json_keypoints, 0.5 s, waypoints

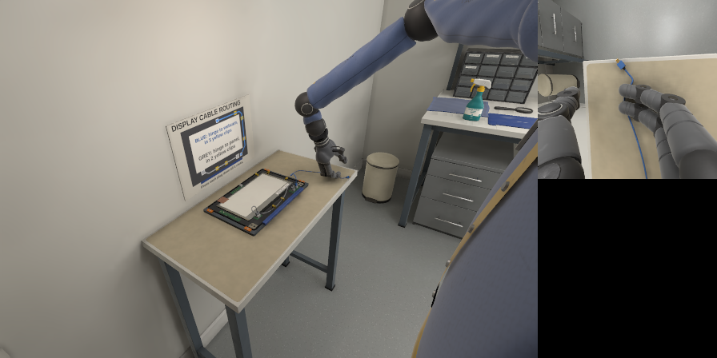R 711 -605 832, -17 -37 -91, -8 93 -36, 65, tips 0 -91 176, 15 -4 167, -15 -3 167. Base. Camera 164 330 1468, 61 -59 -52, -72 -70 -5
{"arm": {"points": [731.6, -560.9, 941.2, 714.2, -644.2, 846.7, 707.1, -565.5, 816.5], "thumb": [0.0, -90.6, 176.1], "index": [15.2, -3.8, 166.8], "middle": [-15.2, -3.3, 166.8]}, "base": [0.0, 0.0, 0.000]}

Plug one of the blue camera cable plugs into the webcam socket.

{"arm": {"points": [700.2, -556.0, 937.1, 711.3, -642.9, 843.5, 676.0, -566.4, 811.7], "thumb": [0.0, -91.3, 176.4], "index": [15.2, -3.8, 167.2], "middle": [-15.2, 6.9, 173.8]}}
